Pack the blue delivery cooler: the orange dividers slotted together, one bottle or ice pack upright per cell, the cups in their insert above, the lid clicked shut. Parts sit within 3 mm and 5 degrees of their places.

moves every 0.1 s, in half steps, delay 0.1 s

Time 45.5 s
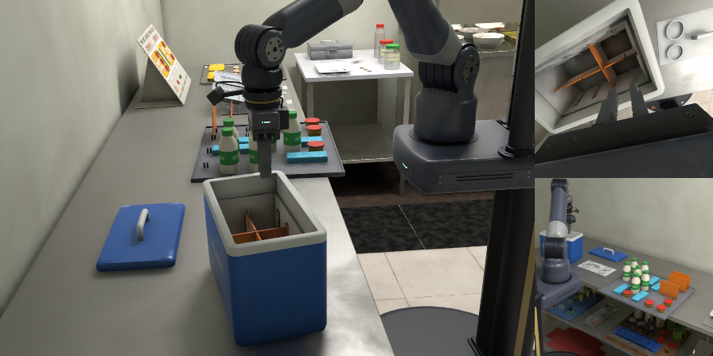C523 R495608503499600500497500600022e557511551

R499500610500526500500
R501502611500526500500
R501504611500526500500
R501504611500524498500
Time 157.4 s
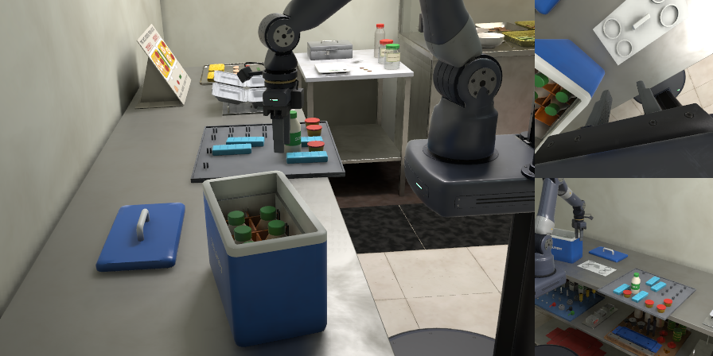C523 R505609539500600499531501595044e570497551

R509506612502522500500
R509506610500522498500
R509506610500522498500
R511508613502524500500
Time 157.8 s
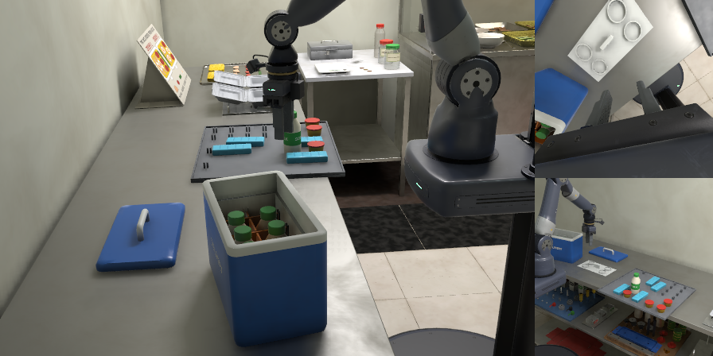C523 R507610563501600499547501588044e571497560

R511508611502522500500
R509508610502522500500
R509510610502522500500
R509510612502524500500
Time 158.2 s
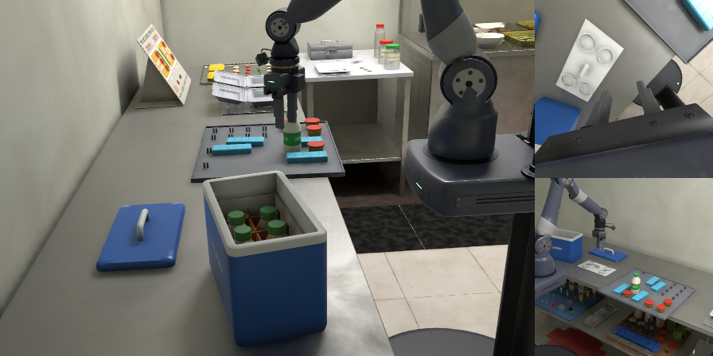C523 R509613587500600499561500579044e570498569

R509508610502524500500
R509508610502524498500
R509510610500522500500
R509510610500524500500
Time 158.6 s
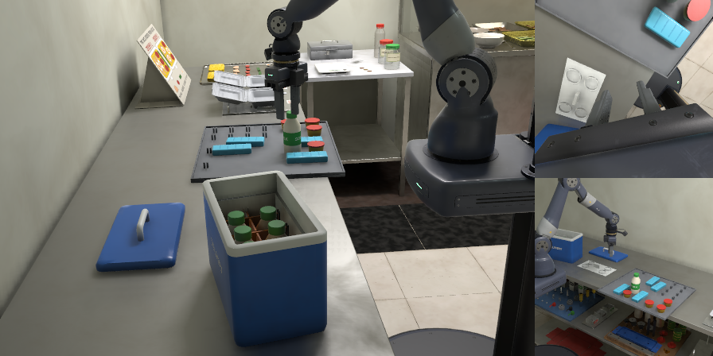C523 R511615611500600499574500567044e567501579

R511510611502524500500
R509510610502524500500
R509510608502526500500
R509512608502528498500
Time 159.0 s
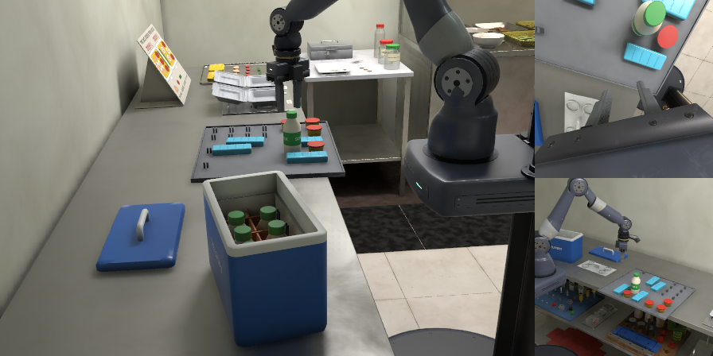C523 R513617635500600499585500552044e565507592

R511514609502530500500
R511516603500530500500
R508514577500526500500
R504512548502520500500
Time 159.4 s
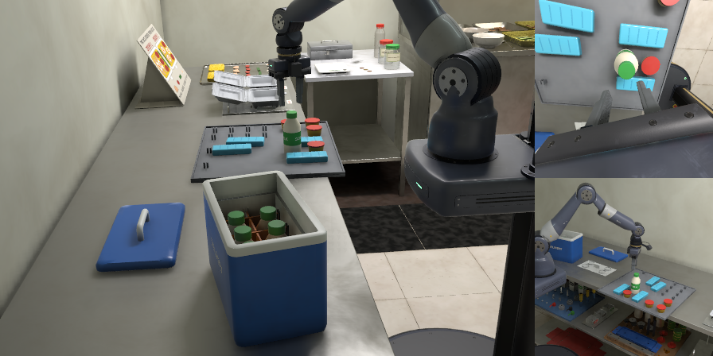C523 R515620656501600499594500533044e563515604

R502506521502512500500
hold
hold
R500498498
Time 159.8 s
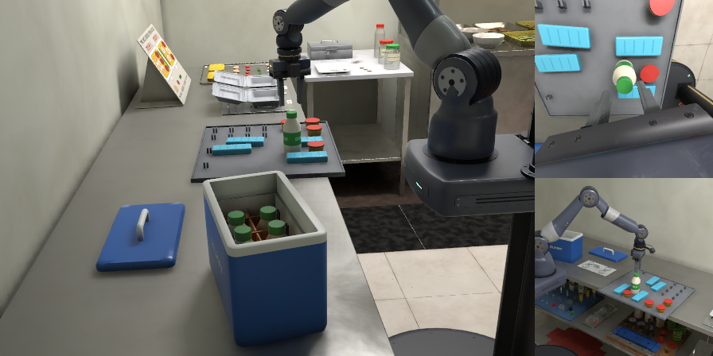C523 R515621659500600500596500528044e562517606

R500502498
R503518497
R504536493
R503542495
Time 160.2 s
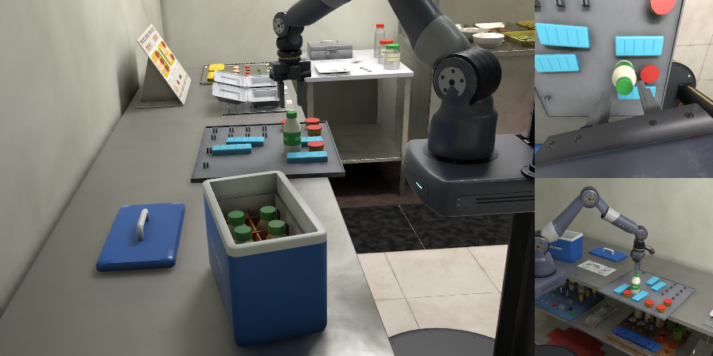C523 R516625658500600500596500528044e562518607

R503536497
R502520498
hold
hold
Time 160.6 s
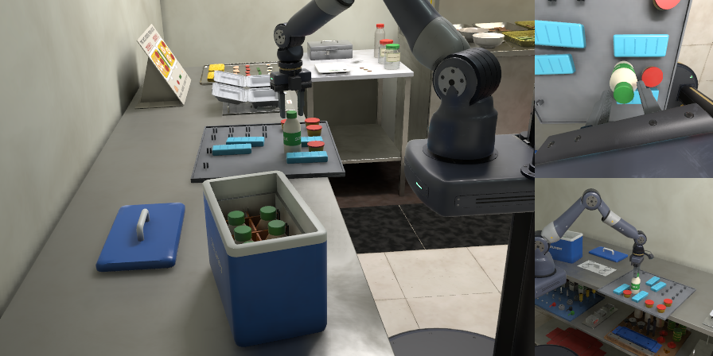C523 R516630658500600500596500528044e560520608

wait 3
R501498496
hold
R501500496
hold
hold
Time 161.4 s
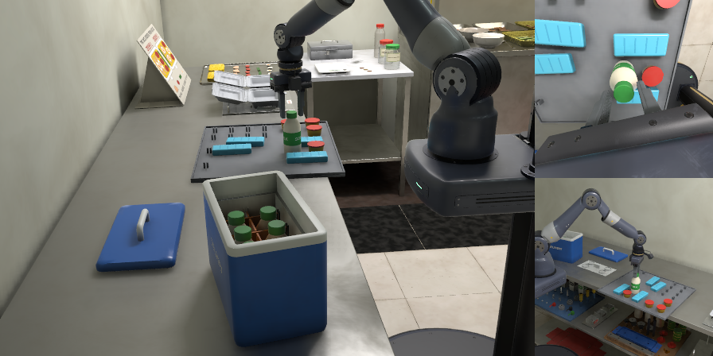C523 R516631657500600500596500528044e560520608

R500498500500500500483
hold
hold
hold
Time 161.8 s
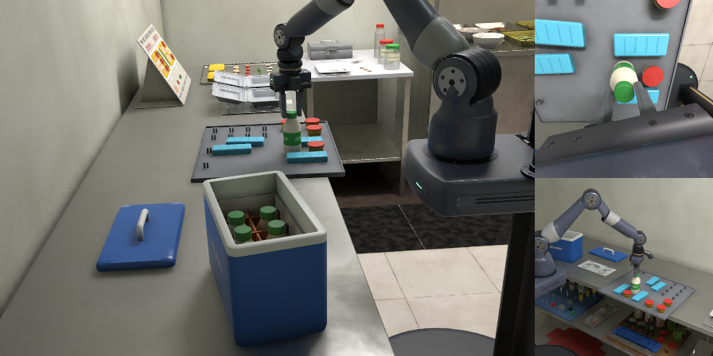C523 R516630657501600500596500528031e560520608

R502494498
R502470498500498500500
R502444492500496500500
R498434461502486500500
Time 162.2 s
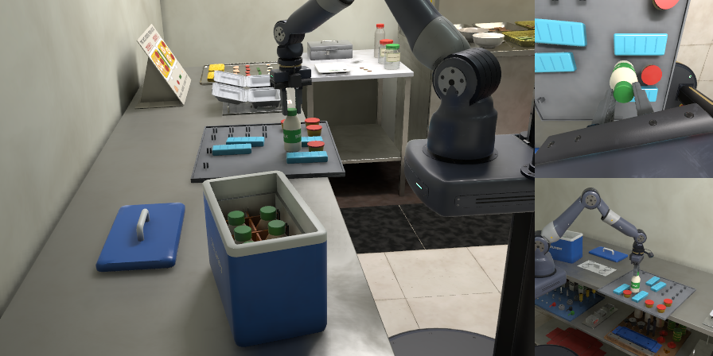C523 R516625657501600500596500529031e562517606

R497438426500474500500
R496444405500472500500
R495452401500474500500
R495460399500476500500
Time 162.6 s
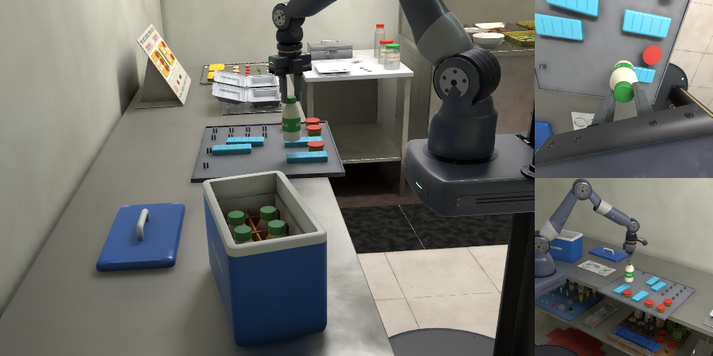C523 R514613639500600501588499547031e566506592

R496464397498478500500
R494464394498478500500
R494466396500478500500
R494466394500478500500
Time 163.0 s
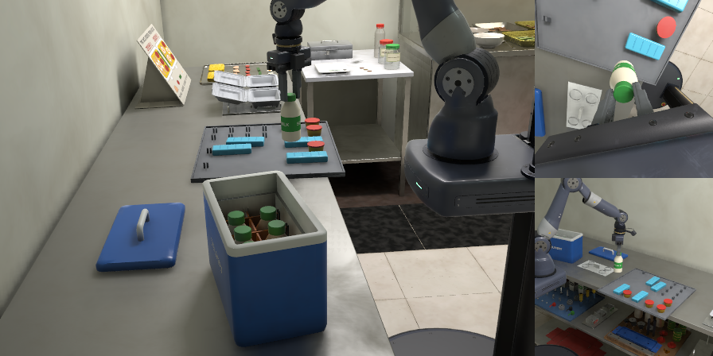C523 R513606617500600501579499561031e571499579

R496468395498478500500
R496468397498478500500
R494470396500480502500
R494470394500480502500
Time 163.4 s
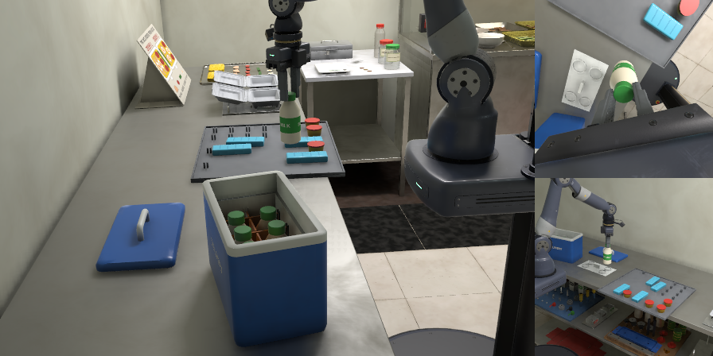C523 R512600594500600501568499573031e578495568

R494470394498480500500
R494470396498480500500
R492470394500480500500
R494470394500480500500
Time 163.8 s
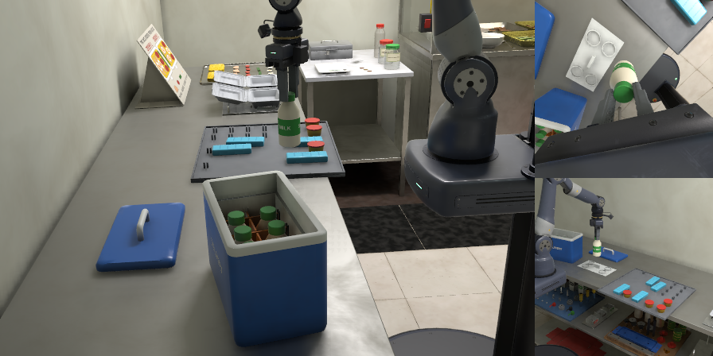C523 R510594572500600501557499582031e583493561

R494470396498480500500
R494472396498480500500
R492474394498480500500
R492472394500480502500
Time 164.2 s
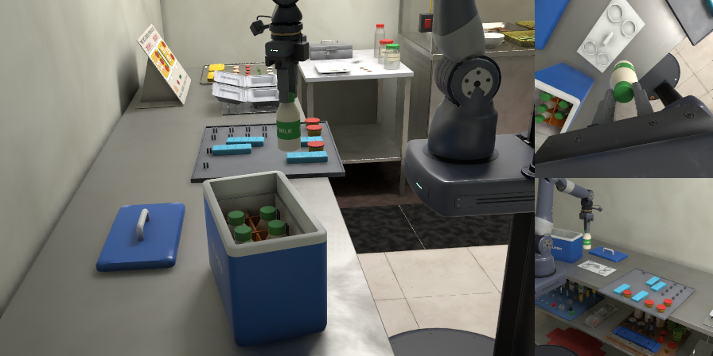C523 R509588549501600501543499590031e584492555

R494474396500480502500
R494474396498480500500
R494476394498480500500
R494476394498480500500
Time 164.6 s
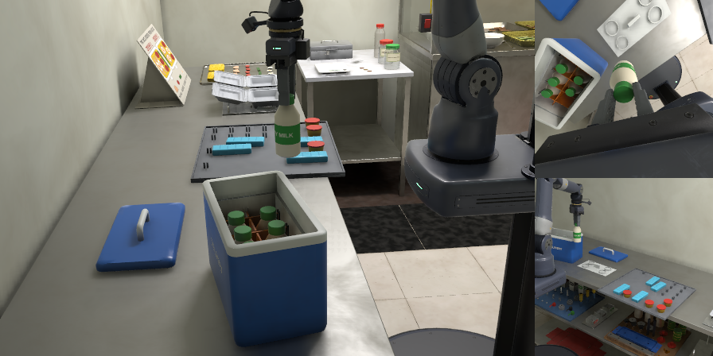C523 R507583526500600501529499596031e582493550

R494476394498478500500
R494478396500478500500
R494480394500478500500
R494482392498478500500
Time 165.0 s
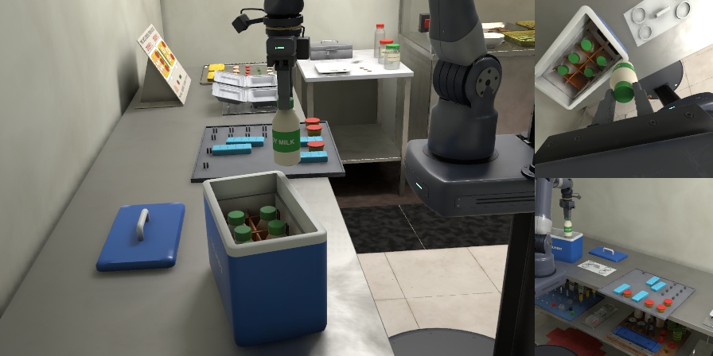C523 R506578503501600501513499599031e577496541

R494484394498478500500
R494488396498476502500
R494492394498474502500
R496502397500474500500
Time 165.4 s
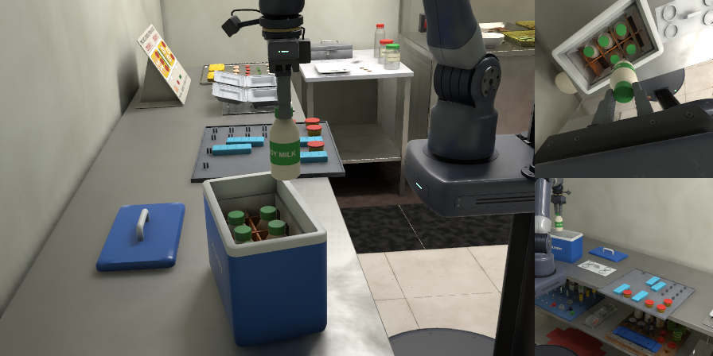C523 R504576480500600500495500600031e570501530

R497512401500472500500
R497526430498476500500
R498532461498482502500
R501522486500490502500
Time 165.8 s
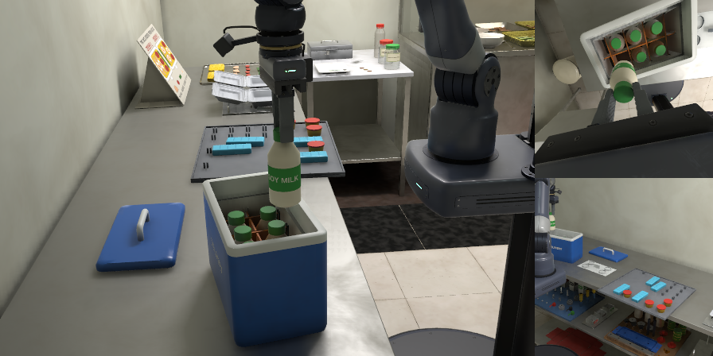C523 R503581463500600500478500597031e565508520

R502504498
hold
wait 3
R501496506
hold
